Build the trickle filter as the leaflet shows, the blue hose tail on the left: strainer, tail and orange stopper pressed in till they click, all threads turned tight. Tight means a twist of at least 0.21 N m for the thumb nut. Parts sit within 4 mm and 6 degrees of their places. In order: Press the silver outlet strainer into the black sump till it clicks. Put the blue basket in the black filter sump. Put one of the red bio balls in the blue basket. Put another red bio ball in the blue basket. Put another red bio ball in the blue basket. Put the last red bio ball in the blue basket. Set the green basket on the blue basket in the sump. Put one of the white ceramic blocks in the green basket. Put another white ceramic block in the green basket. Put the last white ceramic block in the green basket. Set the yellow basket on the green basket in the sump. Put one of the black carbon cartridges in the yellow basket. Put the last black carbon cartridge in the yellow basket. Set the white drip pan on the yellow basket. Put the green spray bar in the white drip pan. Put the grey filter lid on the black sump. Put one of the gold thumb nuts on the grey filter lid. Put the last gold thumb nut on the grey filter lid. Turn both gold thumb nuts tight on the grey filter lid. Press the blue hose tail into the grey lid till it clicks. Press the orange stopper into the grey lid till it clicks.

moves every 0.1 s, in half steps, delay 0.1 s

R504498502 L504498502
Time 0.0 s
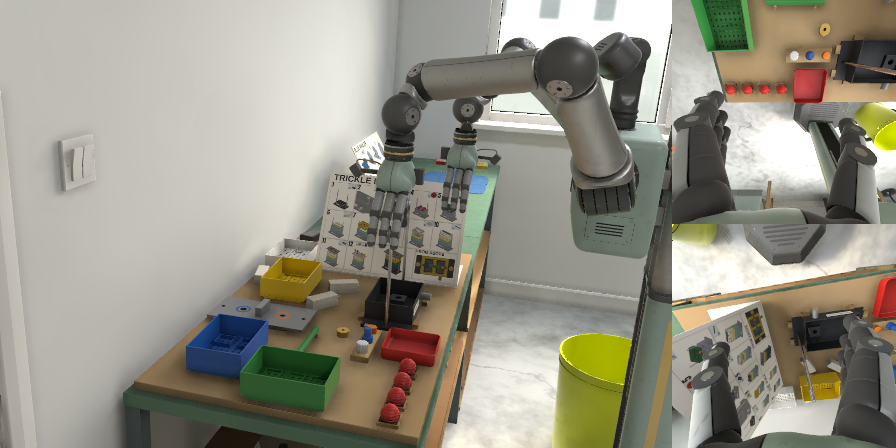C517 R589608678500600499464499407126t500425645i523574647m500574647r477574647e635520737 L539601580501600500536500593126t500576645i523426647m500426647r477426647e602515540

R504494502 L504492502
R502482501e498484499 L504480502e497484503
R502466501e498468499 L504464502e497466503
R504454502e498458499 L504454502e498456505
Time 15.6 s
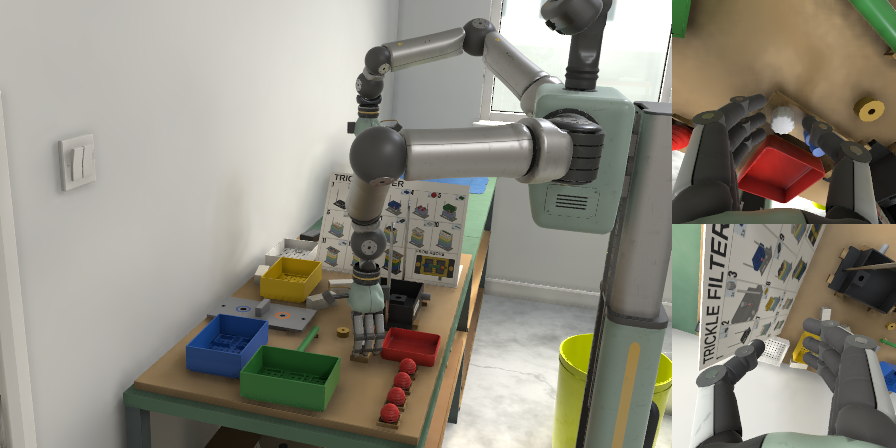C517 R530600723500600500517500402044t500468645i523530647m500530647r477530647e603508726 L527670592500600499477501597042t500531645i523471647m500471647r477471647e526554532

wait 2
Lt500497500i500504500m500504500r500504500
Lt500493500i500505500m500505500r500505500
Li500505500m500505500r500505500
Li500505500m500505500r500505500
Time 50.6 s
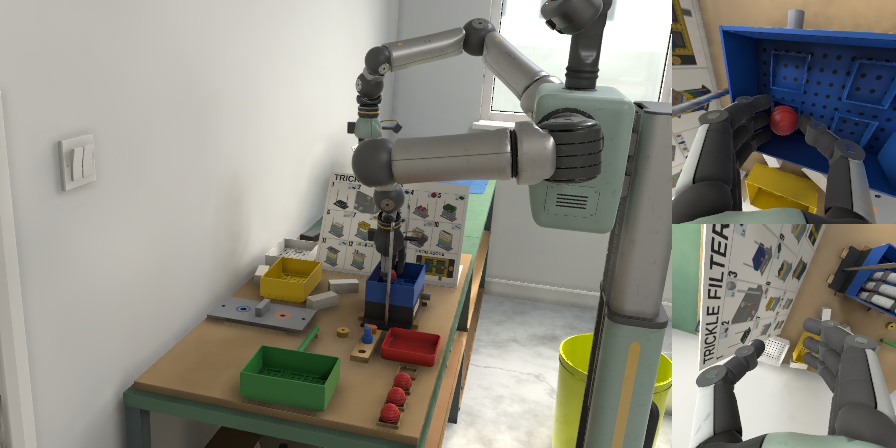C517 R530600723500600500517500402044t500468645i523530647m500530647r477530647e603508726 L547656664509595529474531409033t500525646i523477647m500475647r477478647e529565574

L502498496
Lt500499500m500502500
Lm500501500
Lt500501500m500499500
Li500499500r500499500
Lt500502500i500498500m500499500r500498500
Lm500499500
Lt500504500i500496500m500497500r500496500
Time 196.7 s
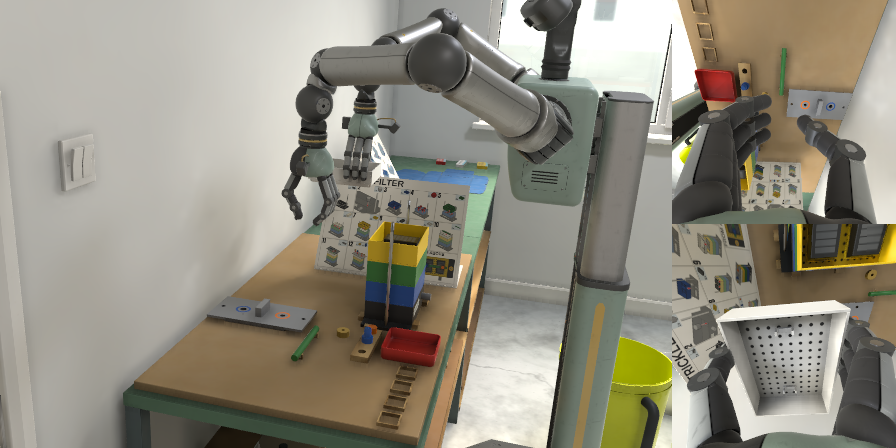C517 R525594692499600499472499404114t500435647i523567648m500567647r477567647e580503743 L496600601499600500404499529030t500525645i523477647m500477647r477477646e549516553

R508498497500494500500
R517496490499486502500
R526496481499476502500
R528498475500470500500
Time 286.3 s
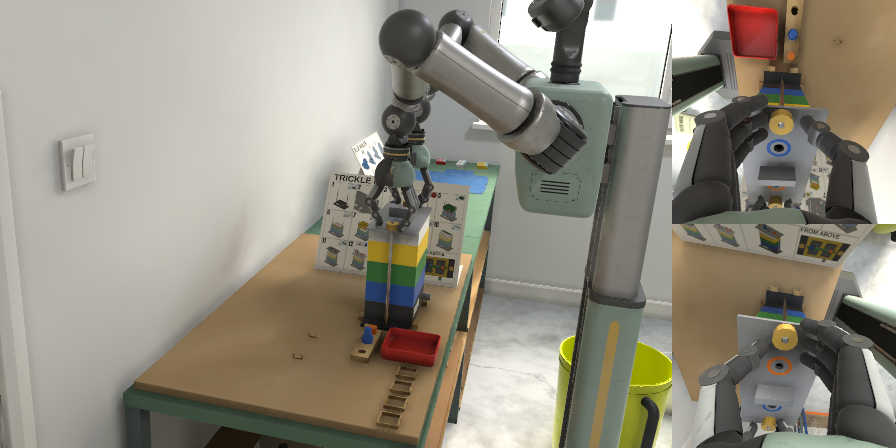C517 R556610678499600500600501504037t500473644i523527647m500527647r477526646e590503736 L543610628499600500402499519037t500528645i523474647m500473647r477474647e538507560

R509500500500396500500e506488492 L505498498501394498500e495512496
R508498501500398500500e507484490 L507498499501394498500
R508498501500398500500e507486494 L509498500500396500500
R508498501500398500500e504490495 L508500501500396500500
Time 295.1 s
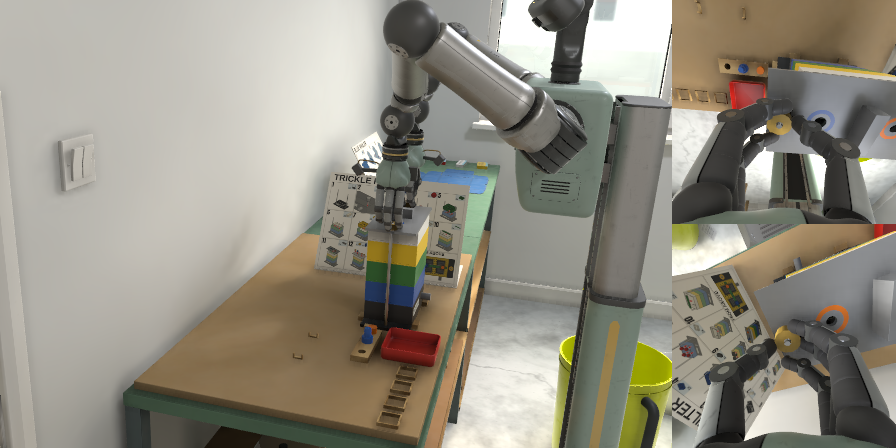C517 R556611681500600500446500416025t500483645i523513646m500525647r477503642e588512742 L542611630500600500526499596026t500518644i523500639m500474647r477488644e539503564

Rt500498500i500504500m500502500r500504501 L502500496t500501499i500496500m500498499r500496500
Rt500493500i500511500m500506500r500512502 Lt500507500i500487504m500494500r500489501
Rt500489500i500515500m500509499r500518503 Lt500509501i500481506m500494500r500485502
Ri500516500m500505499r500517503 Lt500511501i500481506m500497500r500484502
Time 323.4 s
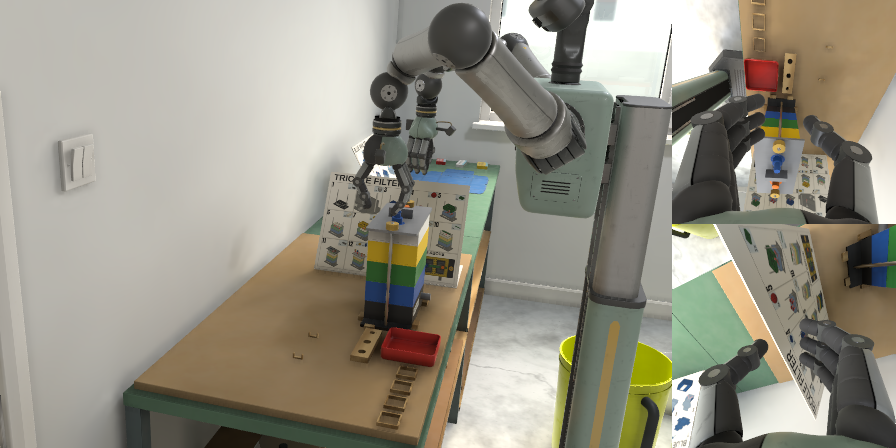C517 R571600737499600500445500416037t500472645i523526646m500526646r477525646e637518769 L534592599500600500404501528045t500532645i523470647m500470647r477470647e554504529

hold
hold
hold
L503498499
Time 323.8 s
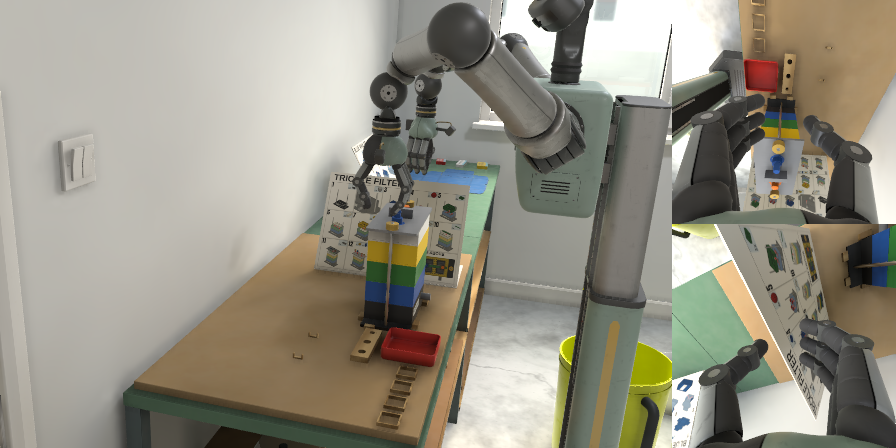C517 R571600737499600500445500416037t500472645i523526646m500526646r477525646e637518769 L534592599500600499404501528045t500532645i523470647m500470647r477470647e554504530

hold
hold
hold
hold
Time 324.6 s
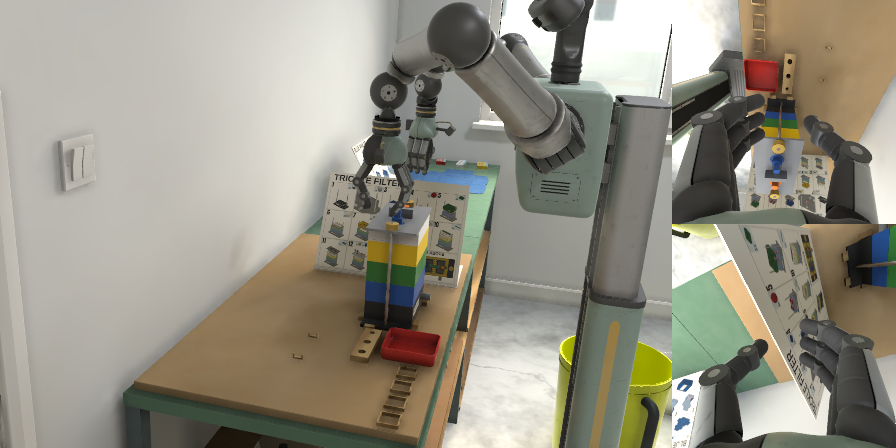C517 R571600737499600500445500416037t500472645i523526646m500526646r477525646e637518769 L534592599500600499404501528045t500532645i523470647m500470647r477470647e554504530

done
